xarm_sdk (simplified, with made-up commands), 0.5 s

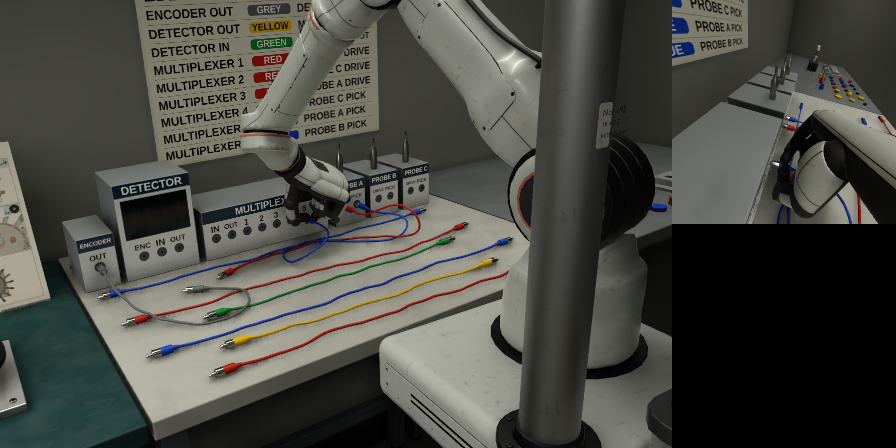R 753 -8 39, 39 0 -92, -1 -100 0, 0, tips 23 51 155, 26 77 157, 9 64 89, -14 61 80, -31 60 72. Base. Camera -376 525 482, 83 -44 -34, -48 -88 -4
arm.set_servo_cartesian([753.0, -8.2, 38.6, 180.0, -22.8, -0.5])
arm.set_gripper_position(0)
arm.move_thumb(22.8, 51.0, 154.5)
arm.move_index(26.1, 76.6, 157.5)
arm.move_middle(9.2, 63.7, 88.8)
arm.move_ring(-14.2, 61.1, 79.7)
arm.move_little(-31.1, 59.6, 72.5)
base.move(0.0, 0.0, 0.0)

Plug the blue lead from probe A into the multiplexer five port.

arm.set_servo_cartesian([764.5, -6.4, 40.2, 180.0, -22.9, -0.4])
arm.move_thumb(27.5, 70.7, 144.6)
arm.move_index(30.3, 57.8, 145.5)
arm.move_middle(9.2, 64.2, 89.2)
arm.move_ring(-14.4, 61.5, 79.4)
arm.move_little(-30.4, 59.3, 72.8)
base.move(0.1, 0.0, 0.0)
